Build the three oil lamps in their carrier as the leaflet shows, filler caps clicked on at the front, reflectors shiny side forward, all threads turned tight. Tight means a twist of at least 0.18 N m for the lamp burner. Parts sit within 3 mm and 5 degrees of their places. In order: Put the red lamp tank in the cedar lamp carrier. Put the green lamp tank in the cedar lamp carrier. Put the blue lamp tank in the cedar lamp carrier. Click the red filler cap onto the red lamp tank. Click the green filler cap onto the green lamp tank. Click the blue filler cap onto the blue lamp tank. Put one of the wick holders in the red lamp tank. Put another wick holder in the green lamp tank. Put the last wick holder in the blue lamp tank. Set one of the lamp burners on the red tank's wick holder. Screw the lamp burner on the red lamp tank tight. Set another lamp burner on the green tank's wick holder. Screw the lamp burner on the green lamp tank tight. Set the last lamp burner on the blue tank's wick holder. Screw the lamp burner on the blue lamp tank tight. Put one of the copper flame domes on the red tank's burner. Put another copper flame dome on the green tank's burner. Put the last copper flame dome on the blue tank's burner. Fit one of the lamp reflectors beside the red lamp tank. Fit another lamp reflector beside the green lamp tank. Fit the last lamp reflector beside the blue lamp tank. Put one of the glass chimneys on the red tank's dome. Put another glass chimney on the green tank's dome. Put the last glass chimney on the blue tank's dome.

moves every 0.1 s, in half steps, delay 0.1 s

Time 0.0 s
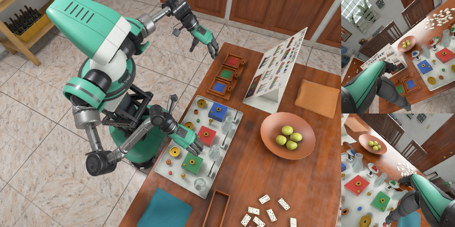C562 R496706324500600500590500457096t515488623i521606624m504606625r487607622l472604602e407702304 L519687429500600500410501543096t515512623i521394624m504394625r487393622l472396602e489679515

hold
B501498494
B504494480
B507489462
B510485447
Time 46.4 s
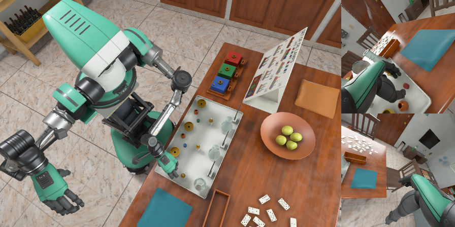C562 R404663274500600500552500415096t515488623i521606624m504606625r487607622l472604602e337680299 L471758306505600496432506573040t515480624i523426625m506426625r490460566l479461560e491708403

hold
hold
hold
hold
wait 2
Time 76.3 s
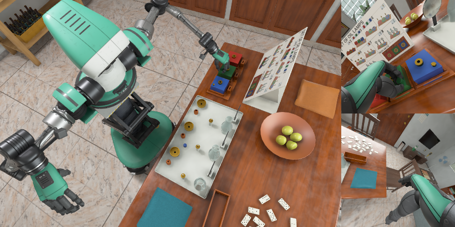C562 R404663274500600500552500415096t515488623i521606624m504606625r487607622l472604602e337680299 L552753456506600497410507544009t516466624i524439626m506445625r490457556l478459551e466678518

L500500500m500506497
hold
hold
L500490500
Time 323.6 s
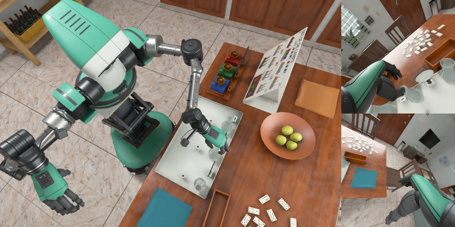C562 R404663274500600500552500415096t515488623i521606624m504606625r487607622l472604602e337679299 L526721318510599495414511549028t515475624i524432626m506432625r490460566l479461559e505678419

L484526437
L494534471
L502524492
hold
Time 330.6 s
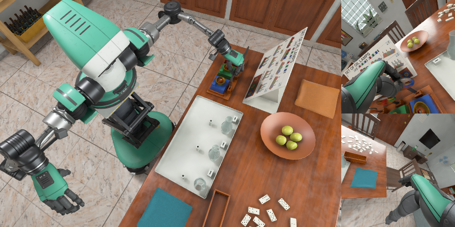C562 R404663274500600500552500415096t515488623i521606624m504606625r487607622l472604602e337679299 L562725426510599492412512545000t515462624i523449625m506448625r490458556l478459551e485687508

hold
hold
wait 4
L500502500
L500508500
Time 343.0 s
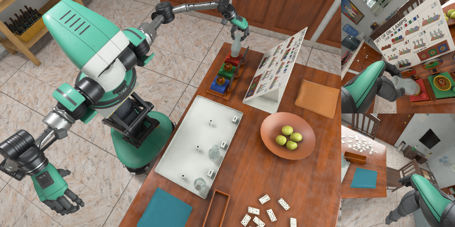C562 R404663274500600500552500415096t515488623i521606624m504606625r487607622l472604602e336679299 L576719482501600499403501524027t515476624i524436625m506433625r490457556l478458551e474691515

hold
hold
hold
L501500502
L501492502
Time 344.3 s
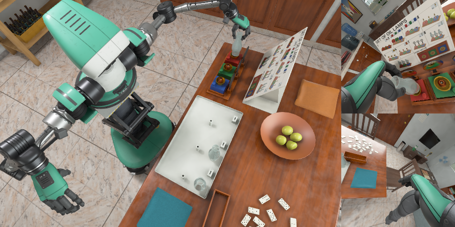C562 R404663274500600500552500415096t515488623i521606624m504606625r487607622l472604602e337679299 L576716482500600500403500524027t517476625i524435625m506433625r490457556l478458551e476690514

hold
L493500504500500496500
L486500508498500489500
L483502511497500488500e466518517
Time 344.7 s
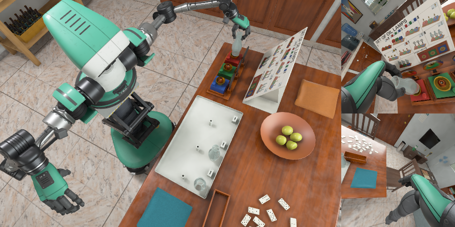C562 R404663274500600500552500415096t515488623i521606624m504606625r487607622l472604602e337679299 L575716483502600500403502524027t516476625i524435625m507433625r490457556l478458551e473691515

L482502509495500489500e467520516
L484504505496500490500e470516512
L490502504497500492500e475510509
L496500500e486506504
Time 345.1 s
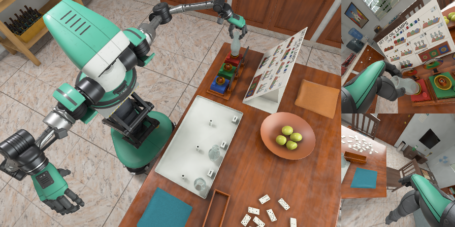C562 R404663274500600500552500415096t515488623i521606624m504606625r487607622l472604602e337680299 L572717484510600497403510524027t516476625i524435625m507433625r490457556l478458551e468694517

L498500501e497502502
Le498500501
hold
hold
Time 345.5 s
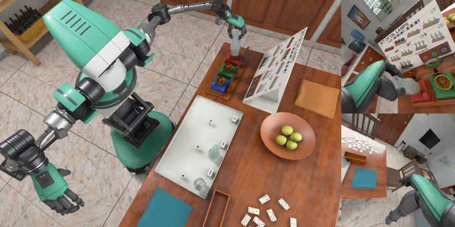C562 R404663274500600500552500415096t515488623i521606624m504606625r487607622l472604602e337679299 L572717484511599497404512524027t516476625i524435625m507433625r490457556l478458551e467694518

hold
hold
hold
L499500498
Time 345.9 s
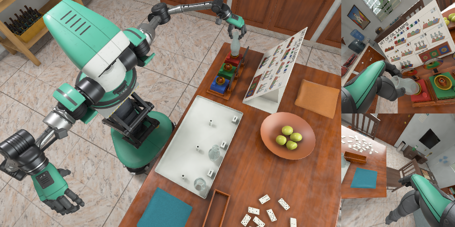C562 R404663274500600500552500415096t515488623i521606624m504606625r487607622l472604602e337680299 L572717484511599497404512524027t516476625i524435625m507433625r490457556l478458551e467694518

L499502498
L499504498
L500504500t499490498i499503500
L498504501
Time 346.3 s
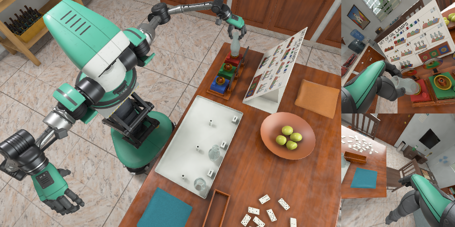C562 R404663274500600500552500415096t515488623i521606624m504606625r487607622l472604602e337680299 L572718484511599497404512524027t516476625i524435625m507433625r490457556l478458551e466694518

L497502502
L495502503
L495504503
L495506503
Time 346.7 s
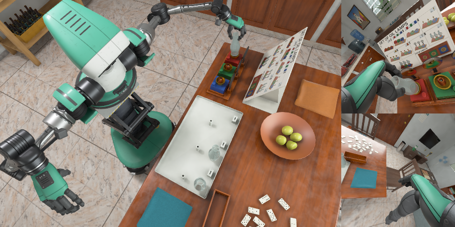C562 R404663274500600500552500415096t515488623i521606624m504606625r487607622l472604602e337680299 L571718484511599497404512524027t515476625i524435626m507433625r490457556l478458551e466694518

L500508500501498502500
L506510499503498505500
L516508492505500511500
L521506489508500516500
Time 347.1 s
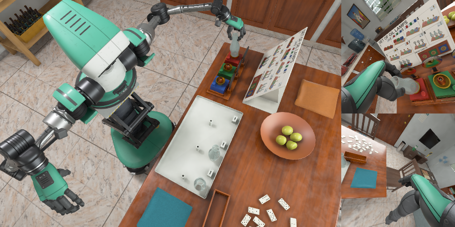C562 R404663274500600500552500415096t515488623i521606624m504606625r487607622l472604602e337680299 L572720484509600498403509523027t515476625i524435626m507433625r490457556l478458551e468693517

L523506488510500515500
L520504490507500512500
L512504493505500508500
L505502497
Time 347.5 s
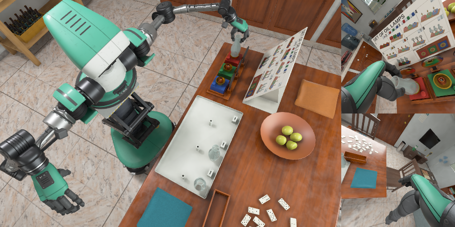C562 R404663274500600500552500415096t515488623i521606624m504606625r487607622l472604602e337680299 L576721482499600503403498524027t515476625i524435626m507433625r490457556l478458551e476690514

hold
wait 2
Lt500493498i500503499m500504498
L500500500t500498500i500501500m500501500
L500498500t500501500i500499500m500499500
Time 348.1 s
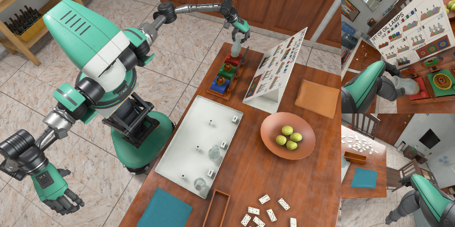C562 R404663274500600500552500415096t515488623i521606624m504606625r487607622l472604602e337680299 L576721482498600504403497524027t515476625i524435626m507433625r490457556l478458551e476690514

L500492500t500501500i500498500m500498500
L500480496t500501500i500497500m500498500
L496468486500502500500t500502500i500497500m500498500
L487466456500504500500t500505500i500493500m500495500r500501501l500501501
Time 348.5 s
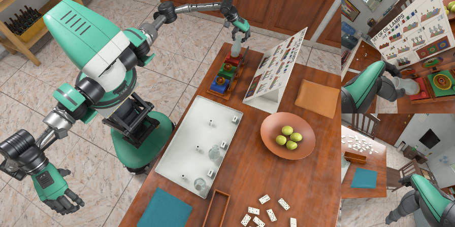C562 R404663274500600500552500415096t515488623i521606624m504606625r487607622l472604602e337680299 L576718481498600504403497524032t515478625i524432626m507430625r490457556l478458551e477690513

L479474426500506500500t500509500i500488500m500489500r500500503
L472486402500506500500t500510500i500487500m500488500r500501504l500501504
L471496393498508501500m500492500r500503504l501503505
L469502390498508501500r500502506l501502506
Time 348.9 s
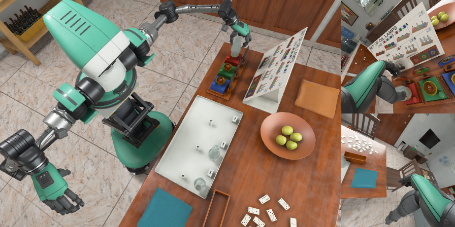C562 R404663274500600500552500415096t515488623i521606624m504606625r487607622l472604602e337680299 L570714463499600504404498528055t515488625i524419626m507418625r490459560l478460554e479688512

L469504390498508501500t500501500
L468504388498508501500l500499503
L469506390497508499500r500500502l500500502
L469506390497508499500
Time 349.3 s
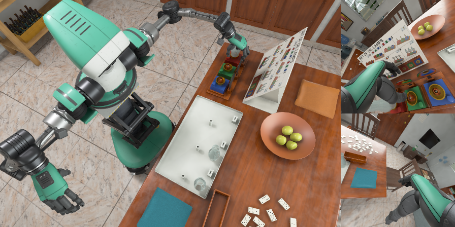C562 R404663274500600500552500415096t515488623i521606624m504606625r487607622l472604602e337680299 L564715443498600504406497533057t514489625i524418626m507418625r490460565l478461559e484687509

L469504390498508501500
L469504390500508500500
L469504390499508498500e546484457
L469506390497508499500e547478451
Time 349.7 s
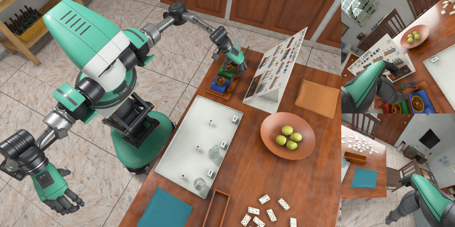C562 R404663274500600500552500415096t515488623i521606624m504606625r487607622l472604602e337679299 L557717418499600503408498539057t514489625i524418626m507418625r490460566l478461560e494684499

L469504390497510499500e546476445
L468506393500508500500
L469504390500508500500
L469504390498508501500
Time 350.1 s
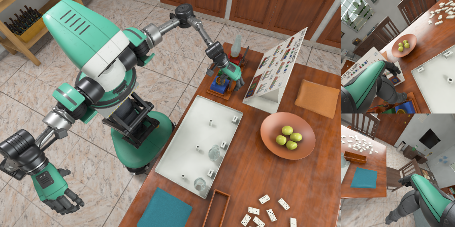C562 R404663274500600500552500415096t515488623i521606624m504606625r487607622l472604602e337679299 L550718395499600503410498544057t514489625i524418626m507418625r490460566l478461560e503680486

L469504390497508499500
L469504390497508499500e532482416
L469504390497508499500
L469504390499508498500
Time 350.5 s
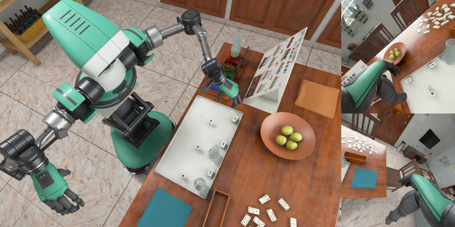C562 R404663274500600500552500415096t515488623i521606624m504606625r487607622l472604602e336679300 L543718372499600502413499549057t514489625i524418626m507418625r490460566l478461560e510677469

L467506391499508498500
L469504390497508499500e512492405
L469504390497508499500e504492405
L468506393499508498500e498494402
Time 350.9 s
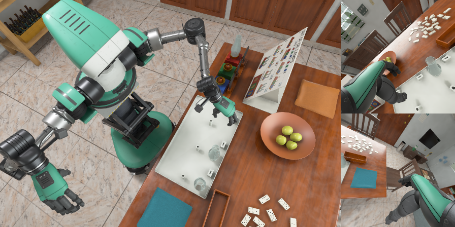C562 R404664274500600500552500415096t515488623i521606624m504606625r487607622l472604602e337679299 L536720350499600501416499554057t514489625i524418626m507418625r490460566l478461560e512675448

L468506393497508499500e491498399
L470516399497508499500e487504407
L473524408497506499500
L483534440499504498500
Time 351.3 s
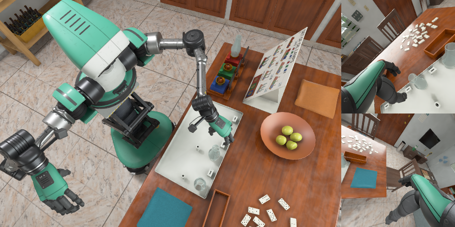C562 R404663274500600500552500415096t515488623i521606624m504606625r487607622l472604602e337679299 L530723329499600501419499559057t514489625i524418626m507418625r490460566l478461560e509676429

L492536472
L500524496
L501508502
hold
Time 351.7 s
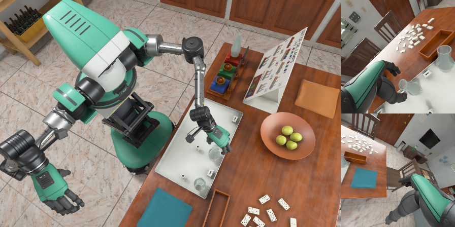C562 R404663274500600500552500415096t515488623i521606624m504606625r487607622l472604602e337679299 L529728325500600501419500559057t514489625i524418626m507418625r490460566l478461560e508678425

hold
hold
hold
hold
L499516498t501496500i500505500m500505500
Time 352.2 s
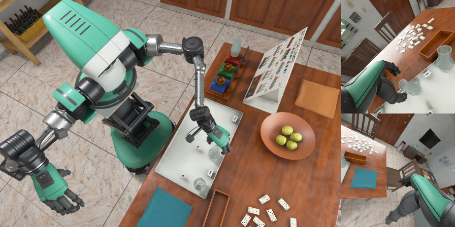C562 R404663274500600500552500415096t515488623i521606624m504606625r487607622l472604602e337679299 L529728325500600500419500559057t514489625i524418626m507418625r490460566l478461560e508678426

L496532498
L497542499t500496500i500505500m500505500
L498536501497502499500t500496500i500506500m500505500
L500526500t500496500i500506500m500505500
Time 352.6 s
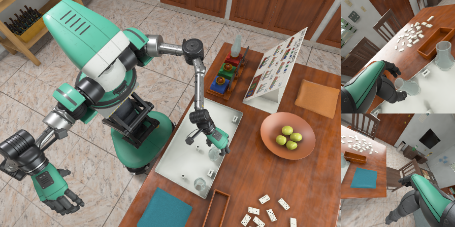C562 R404663274500600500552500415096t515488623i521606624m504606625r487607622l472604602e337679299 L528734325500600500419500559048t515485625i524423626m507423625r490460566l478461560e508681425

L500516500500500500500t500496500i500506500m500505500
Lt500495500i500506500m500505500
L498502501t500495500i500506500m500505500
Lt500494500i500506500m500505500
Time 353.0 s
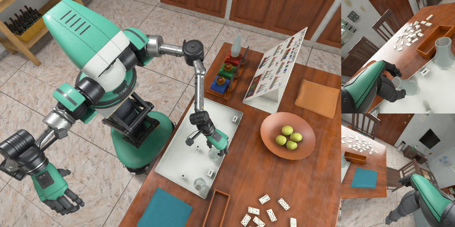C562 R404663274500600500552500415096t515488623i521606624m504606625r487607622l472604602e337679299 L528737325500600500420500560035t515480625i524431626m507429625r490460566l478461560e509683425

Lt500494500i500506500m500505500
Lt500494500i500506500m500505500
Lt500497499i500502499m500501499
Lt500492498i499503499m500502499r500500499l501500499
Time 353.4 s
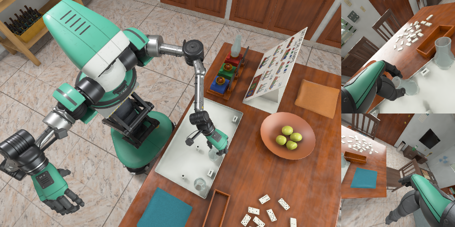C562 R404663274500600500552500415096t515488623i521606624m504606625r487607622l472604602e337679299 L528737325500600500420500559027t515477625i524436626m507433626r490460566l478461560e509683425

Lt501488497i499504498m499504498r500500497l501500497
Lt501489498
L500498500i499506499r500500497l501500497
Li499506499m500505499r500500497l501499497
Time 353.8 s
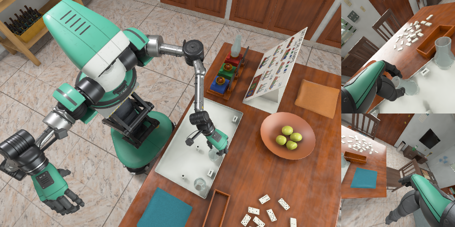C562 R404663274500600500552500415096t515488623i521606624m504606625r487607622l472604602e337679299 L528737325500600500420500559026t515475625i524436626m506433625r490460563l479461557e509683425

L500496500
L501490502r500500497l500500498
L500474507m500505498l500500498e501482509
L500458519r500499497l500500498e503474517
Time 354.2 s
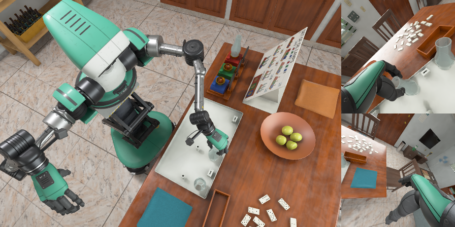C562 R404663274500600500552500415096t515488623i521606624m504606625r487607622l472604602e337679299 L528735325500600500420500559026t515476625i524436626m506433626r490460559l479461554e509682426

L501446547499498498500
L503446576499496498500
L505454598499494498500r499499499l500499499
L506464607499494498500
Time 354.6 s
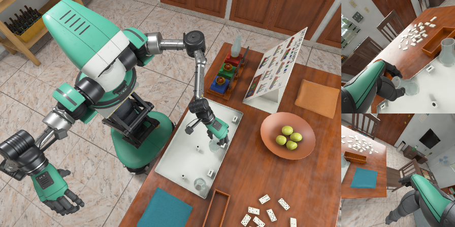C562 R404663274500600500552500415096t515488623i521606624m504606625r487607622l472604602e336679299 L529726336501600499418502558026t515476625i524436626m506434625r490459557l479460552e511678434

L506474612499494498500e502492609
L506476612499494498500r500499499l500499499e494492607
L506478612499494498500e486498610
L506476612499494498500e479502605
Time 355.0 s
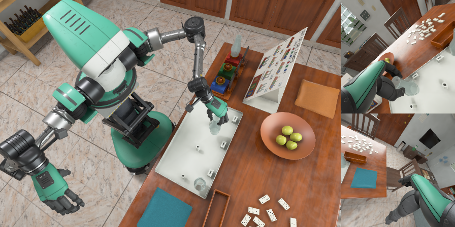C562 R404663274500600500552500415096t515488623i521606624m504606625r487607622l472604602e336679299 L531721358504600497416505554026t515476625i524436626m506434625r490458556l478459551e512676456

L509476612499492498500
L512476610499492498500
L515478611499494498500
L517478610499494498500
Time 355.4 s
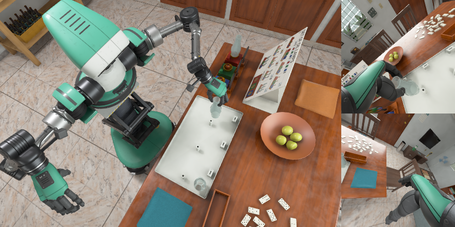C562 R404663274500600500552500415096t515488623i521606624m504606625r487607622l472604602e336679299 L533716381506600496413507550026t515476625i524436626m506434625r490458556l478459551e507678478

L520476610499494498500
L521476609501494497500
L525476607501494497500
L527478608499494498500
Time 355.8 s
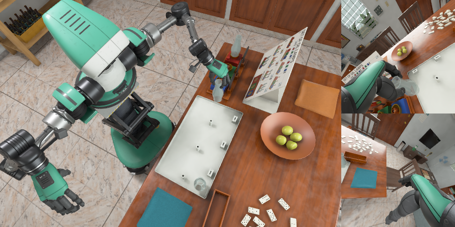C562 R404663274500600500552500415096t515488623i521606624m504606625r487607622l472604602e336679299 L539711406508600495411510545026t515476625i524436626m506434625r490458556l478459551e493683501

L529476607498494497500t500490497r500499500
L531478606498494497500e439528550
L534476604499494498500e444528539
L537478604499492498500e451526531
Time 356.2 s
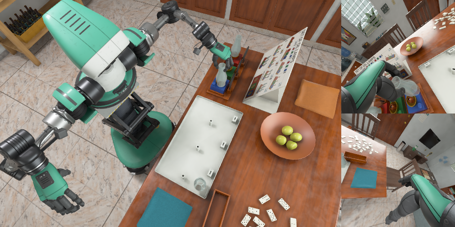C562 R404663274500600500552500415096t515488623i521606624m504606625r487607622l472604602e337680299 L545707427510599493410512542026t515476624i524436626m506434625r490457556l478459551e480689512

L537476604498492497500e452520525
L535480605498494497500e457522518
L535488605498494497500e460518518
L534502599499494498500e465520512
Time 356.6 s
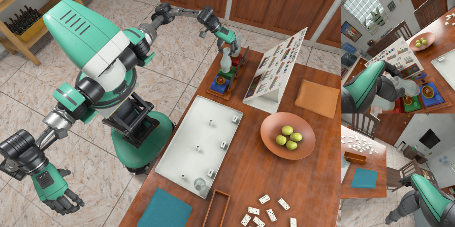C562 R404663274500600500552500415096t515488623i521606624m504606625r487607622l472604602e337679299 L553703446512599492409514538026t515476624i524436626m506434625r490457556l478459551e472692515

L526526576501494497500e469518510
L517542546
L507550522
L500542507
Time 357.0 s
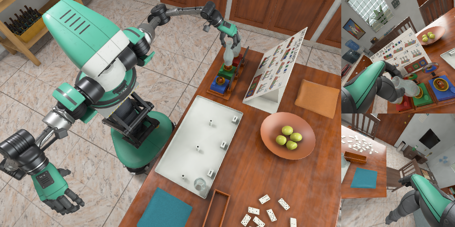C562 R404663274500600500552500415096t515488623i521606624m504606625r487607622l472604602e336679299 L558709460514599492408516535026t515476624i524436626m506434625r490457556l478459551e466696518

L497524499
L500508500
hold
hold
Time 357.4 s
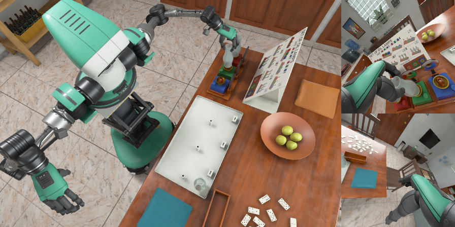C562 R404663274500600500552500415096t515488623i521606624m504606625r487607622l472604602e336679299 L558714460514599492408516535026t515476624i524436626m506434625r490457556l478459551e463696519

hold
hold
hold
L499502498499500498500
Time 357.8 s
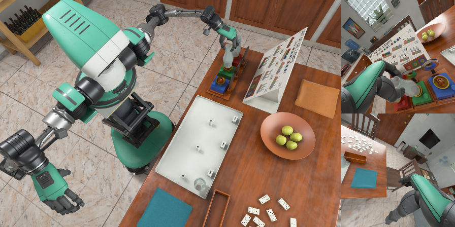C562 R404663274500600500552500415096t515488623i521606624m504606625r487607622l472604602e336679299 L558714460514599492408516535026t515476624i524436626m506434625r490457556l478459551e463696519

L498504497498500497500
L497506499
L497506499499500498500
L500506500
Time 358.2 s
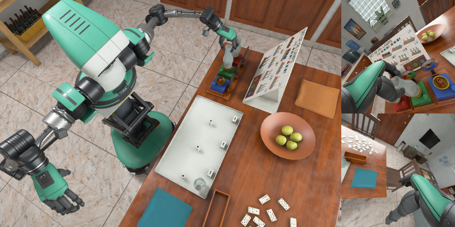C562 R404663274500600500552500415096t515488623i521606624m504606625r487607622l472604602e336679299 L558715459516598491408518535026t515476624i524436626m506434625r490457556l478459551e462697519

L500506500
L498506501
L498504501
L497502502
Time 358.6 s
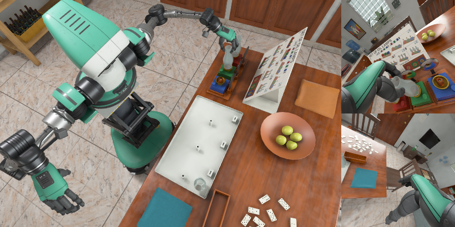C562 R404663274500600500552500415096t515488623i521606624m504606625r487607622l472604602e336679299 L558716459516598491408518535026t515476624i524436626m506434625r490457556l478459551e462697519

L495502503
L494502501
L496502500
L502504499501500502500
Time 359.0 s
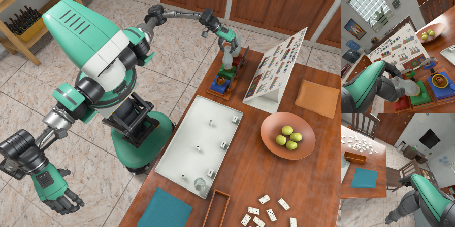C562 R404663274500600500552500415096t515488623i521606624m504606625r487607622l472604602e336679299 L557717460516598491408518534026t515476624i524436626m506434625r490457556l478459551e461697520

L507506496503500505500
L516506492506500510500
L521506489510500515500
L523506488510500515500
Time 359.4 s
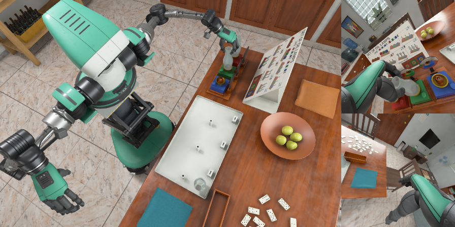C562 R404663274500600500552500415096t515488623i521606624m504606625r487607622l472604602e336679299 L559718459511599494407512535026t515476624i524436626m506434625r490457556l478459551e464696519

L519506488508500514500
L510504494505500508500
L505500497
hold
